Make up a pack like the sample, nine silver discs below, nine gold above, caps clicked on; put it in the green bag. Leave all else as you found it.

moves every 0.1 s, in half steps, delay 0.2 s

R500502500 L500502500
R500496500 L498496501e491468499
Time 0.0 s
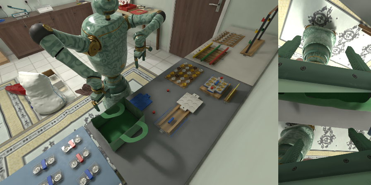C547 R433669380500600501453500412110e389559393 L494660475499600500453500412110e538591532

R498480501e482488501 L497480503e475418499
R496466501e473480500 L497464503e465390500
R499462503499500498500e476476497 L498460501e463396501
R501472502e486480496 L500472500e466418500
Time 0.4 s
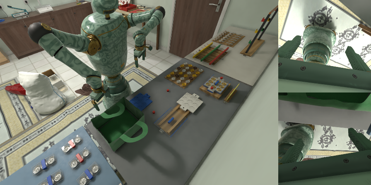C547 R433665380500600501453500411110e386557393 L494656475499600500453500412110e533577532

Re492492496 Le476446497
R500502500501500502500
hold
hold
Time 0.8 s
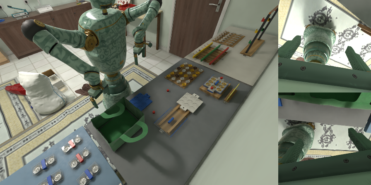C547 R433661380500600501453500412110e385555392 L494652475499600500453500412110e528566531

hold
R500494500 L508492512500502500500
R500484500 L520482523500504500500
R501472502 L534468542500508500500
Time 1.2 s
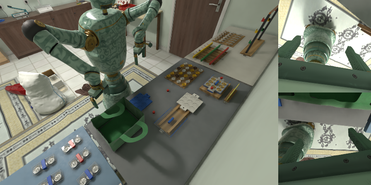C547 R433661380500600501453500411110e385555393 L494652475499600500453500412110e529565532

R499460503 L543458558500512500500
R499448503 L550452566500516500500
R499442503 L550450568500518500500
R501444502 L552448568502518499500
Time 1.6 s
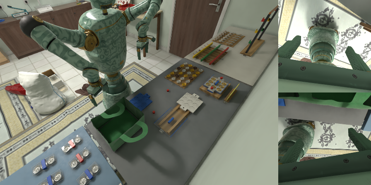C547 R433652380500600500453500412110e382550397 L503643486499600499446499416110e532562548

R501450502e474488525 L552450566502516499500
R500460500e471502515 L545456559502514499500
R498470501e477502513 L536464550502510499500
R497480499500500500500e486500509 L528474537502506499500
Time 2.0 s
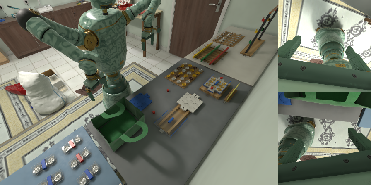C547 R434641380500600500454500411110e377547402 L514632499499600499436499423110e532561569

R500488500e489502504 L518482526502504499500
R500496500 L510492512
hold
hold
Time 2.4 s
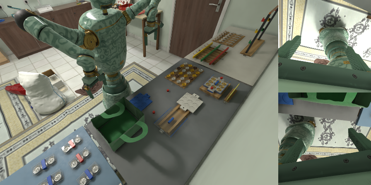C547 R433638380500600500454500411110e375548403 L518628505499600500433499425110e531561576

hold
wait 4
L499504503
hold
hold
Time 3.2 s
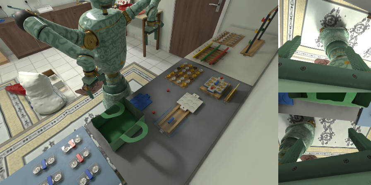C547 R433638380500600500454500411110e375548403 L519628505500600500434500425110e531561576

hold
B501499499
B504498496
B507496492
L501502497 B511494488
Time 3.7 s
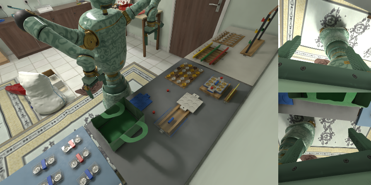C547 R433638380500600500453500411110e375548403 L518628505500600500434500425110e531561576

B516491484
B520489481
R499504498 B522487477
B524485474
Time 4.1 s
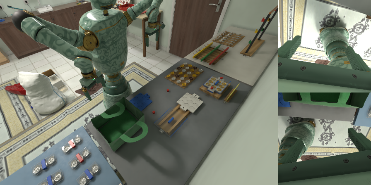C547 R431638374500600500450500413110e374548399 L521628496500600500431500428110e538561564

B527484472
B529483471
B529482469
B530482469
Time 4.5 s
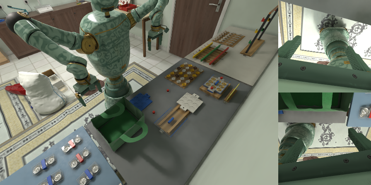C547 R426638363500600500444500417110e371548392 L526628477500600500425500434110e548561543

B530482469
B529482469
B528483470
B527484472
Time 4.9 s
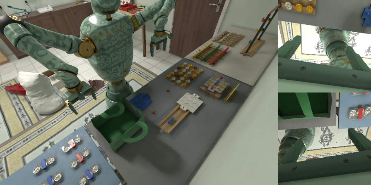C547 R420638350500600501436500423110e367548384 L529628454500600500420500441110e557561518

B525486475
B522487478
B518489481
B515491484
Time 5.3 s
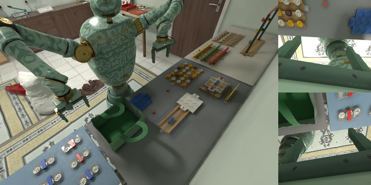C547 R414638340500600501431500428110e364548379 L530628437500600501416500446110e562561502

B511494488
B507496492
hold
hold
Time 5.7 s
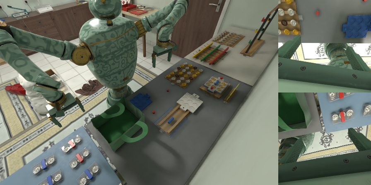C547 R409638334500600501427500431110e361548375 L530628425500600501413500451110e565561488

hold
hold
hold
hold
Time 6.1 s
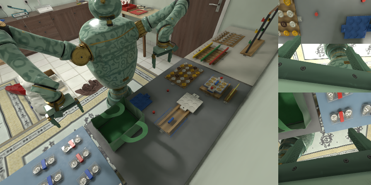C547 R409638334500600500427500432110e361548375 L530628424500600500413500451110e565561487

hold
L488526495500502500500
L477548488500506500500
L474560485500518500500
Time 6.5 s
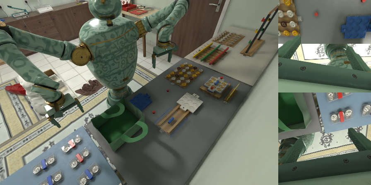C547 R409638334500600500427500432110e361548375 L529630424500600500413500452110e565561485

L475558487500532500460
L476552489500538500460
L478548490498540501460
L482544489498540501484
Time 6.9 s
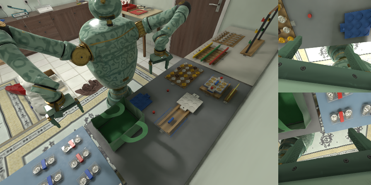C547 R409638334500600501427500432110e361548375 L525640421500600501406500466089e566566479

L482542491500540500500
L482540491500540500500
L482538491500538500500
L482538491498538501500
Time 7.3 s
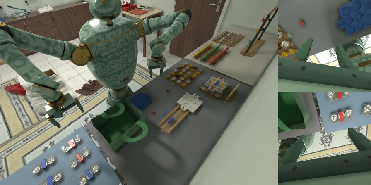C547 R409638334500600500427500432110e361548375 L520650418500600501400500499058e567576470

L482538491498540501500
L484540490500540500500
L484540490500540500500
L482540491500540500500
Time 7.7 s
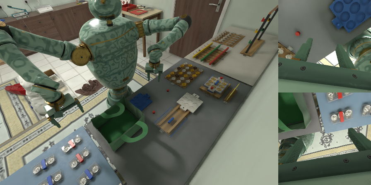C547 R409638334500600500427500432110e361548375 L516658416500600501404500527058e567583465

L481542491498538501500
L481544491498538501500
L480546489500538500500
L477554486499538498500
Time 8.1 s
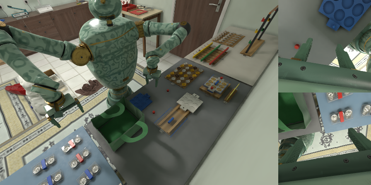C547 R409638334500600501427500432110e361548375 L513667414499600500415499553058e566591460

L475558487499534498500
L476556489500522500500
L482546491
L491528497
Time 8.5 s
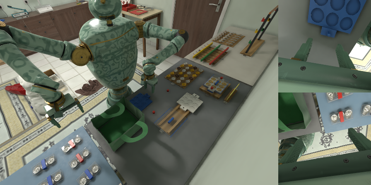C547 R409638334500600501427500432110e361548375 L508678411500600501430500572058e563601453

hold
hold
hold
L494512500
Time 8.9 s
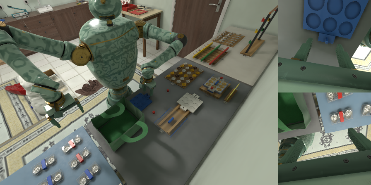C547 R409638334500600500427500432110e361548375 L506681411500600500430500572058e562604452

L487522500498498501500
L490530501
L496532501
L500530500
L500526500
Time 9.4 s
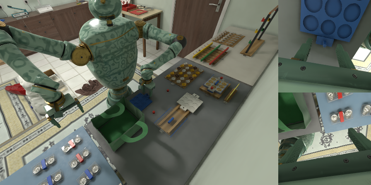C547 R408638334500600501427500432110e361548375 L505686411500600500430500571058e561608451

L500516500
hold
hold
L501502502500500500472
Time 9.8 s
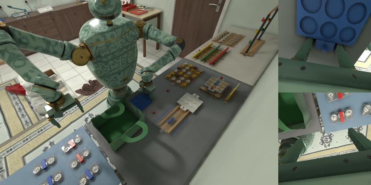C547 R409638334500600501427500432110e361548375 L505690411500600500430500571058e560610451

hold
hold
hold
hold
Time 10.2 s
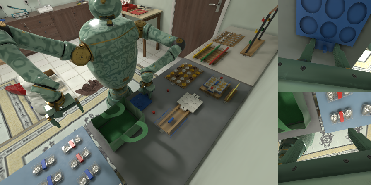C547 R409638334500600501427500432110e361548375 L505690411500600500430500571043e560610452

hold
L503484501
L511468507
L537468526
L565478549501502502500e546482580
L583490560501504502500
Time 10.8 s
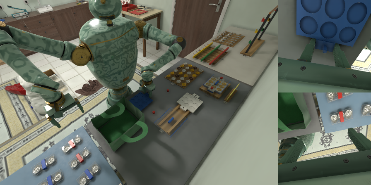C547 R408638334500600501427500432110e361548375 L506686412500600500430500571043e563606455

L583504560500504500500
L564522545
L538534528
L516530512
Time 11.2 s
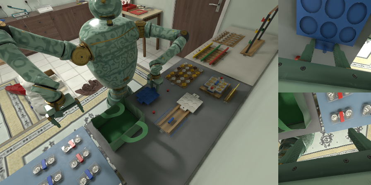C547 R409638334500600501427500432110e361548375 L523684423499600499432500573043e572606475

L505522503
hold
hold
hold
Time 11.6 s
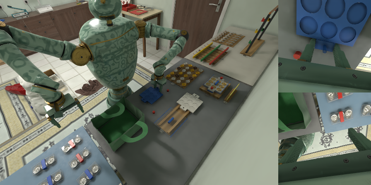C547 R409638334500600501427500432110e361548375 L527690426500600500432500573043e572609477

L500502500500500500515
hold
hold
hold
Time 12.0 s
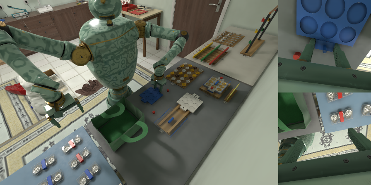C547 R409638334500600501427500432110e361548375 L527690426500600500432500573058e572609477

L501490502
L501468504
L514454512500490500500
L534454527500476500500
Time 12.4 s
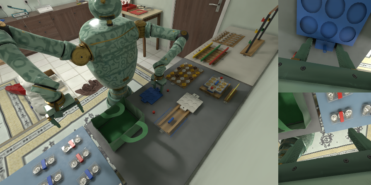C547 R409638334500600501427500432110e361548375 L527689426500600500432500573058e572608477

L547468538500468500482
L550484541500464500500
L550498539500464500500
L547502538500464500500
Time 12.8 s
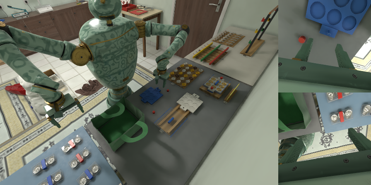C547 R409638334500600501427500432110e361548375 L535680432500600500420500560040e574601490

L547502538500464500500
L547502538500464500500
L547502538500464500500
L549502537502464499500
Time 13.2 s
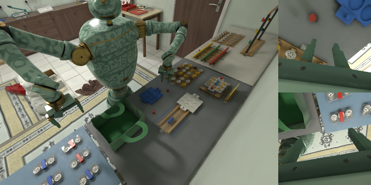C547 R409638334500600501427500432110e361548375 L544679438500600499408500540040e574600501

L555504542502464499500
L558506547500468500500
L555510544500476500500
L539514532
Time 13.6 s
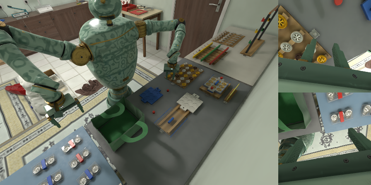C547 R409638334500600501427500432110e361548375 L556680448500600500401500511040e572600517

L522516518
hold
L503504501
hold
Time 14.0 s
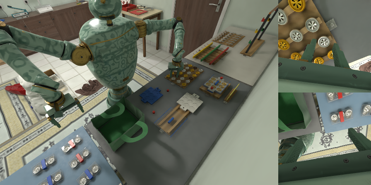C547 R409638334500600501427500432110e361548375 L563682454499600500400499504040e570601522

hold
L499512503
L497524503
L497526503
L499520503
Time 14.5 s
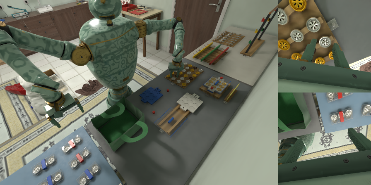C547 R409638334500600501427500432110e361548375 L563683454500600500400500504040e570601521

hold
L500506500
hold
L498502501500500500490
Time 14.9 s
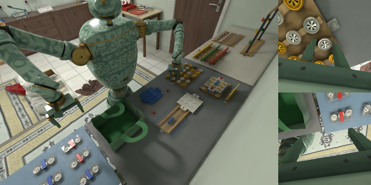C547 R409638334500600501427500432110e361548375 L563686454500600500400500504040e570602521

hold
L500502500
hold
hold
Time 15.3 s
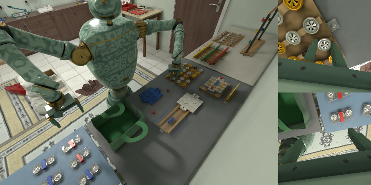C547 R409638334500600501427500432110e361548375 L563687454500600500400500504033e570602521

L500502500500500500497
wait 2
L492480496
L481460485
L455462464499506498500
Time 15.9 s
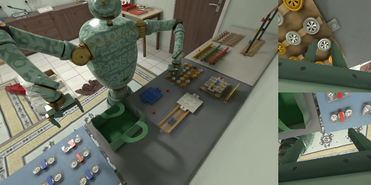C547 R409638334500600501427500432110e361548375 L563685454500600500400500504033e570602521

L430480442500512500500e521486426
L418492431500518500500
L417500429500520500500
L416502430500524500500
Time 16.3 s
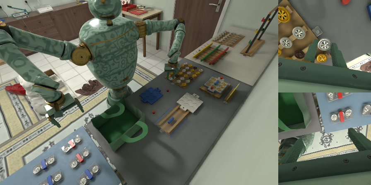C547 R409638334500600501427500432110e361548375 L550679443500600500401500512033e574600508

L416502430500524500500
L416502430500524500500
L416502430499524503500
L417502429499524503500
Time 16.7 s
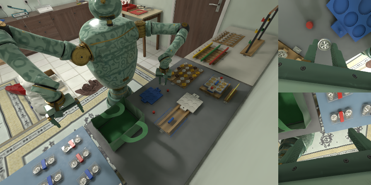C547 R409638334500600500427500432110e361548375 L534679430501600500403501526033e574600489

L417502429498522501500
L418502431500518500500
L424502436500512500500
L440502449498506501500
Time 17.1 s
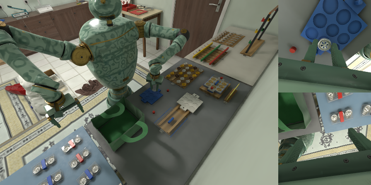C547 R409638334500600500427500432110e361548375 L517679415500600500409500542033e569601465

L460504466
L481504485
L494502495
hold
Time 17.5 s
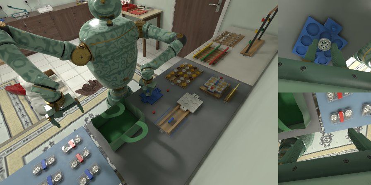C547 R409638334500600500427500432110e361548375 L505680406500600500411500545033e559602449

hold
hold
hold
L498524501501500502500
L498544501
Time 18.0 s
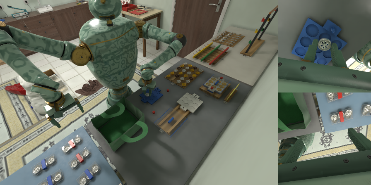C547 R409638334500600501427500432110e361548375 L505680405500600500411500545033e560602449

L500546500
L500534500
L500520500
L500510500
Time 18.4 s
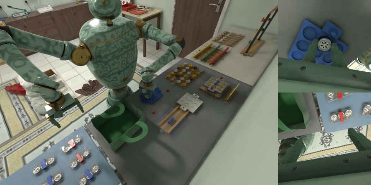C547 R409638334500600501427500432110e361548375 L505687405499600500411499545033e559608449

hold
hold
hold
L500502500500500500504
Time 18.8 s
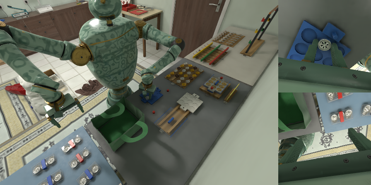C547 R409638334500600501427500432110e361548375 L505689405499600500411499545033e559609449

hold
hold
hold
L503488503
L508462506
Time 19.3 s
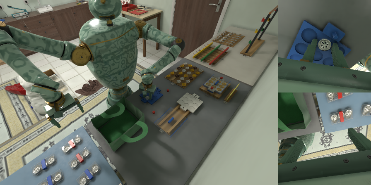C547 R409638334500600501427500432110e361548375 L505689405499600500411499545037e559609449

L529452518500496500500
L562462537500492500500
L587478553500486500504
L597492558500480500500
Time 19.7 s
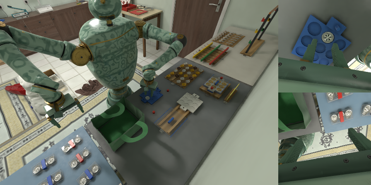C547 R408638334500600501427500432110e361548375 L511680409499600500410499543037e564603455

L598500560502476499500
L598502560502476499500
L598502560500476500500
L597504558500476500500
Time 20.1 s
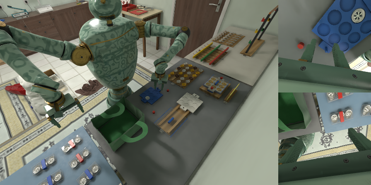C547 R409638334500600501427500432110e361548375 L532679421499600500404499528041e573600478

L597504558502476499500
L597502558502476499500
L597502558502480499500
L597502556500486500500
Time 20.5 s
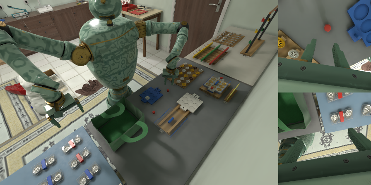C547 R409638334500600501427500432110e361548375 L553679433499600500401499511041e575600499

L582506548499490498500
L557512535
L533512519
hold
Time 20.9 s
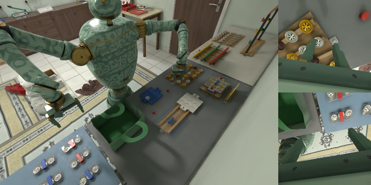C547 R409638334500600501427500432110e361548375 L570680443499600499400499503041e573600512

hold
hold
hold
L499516503
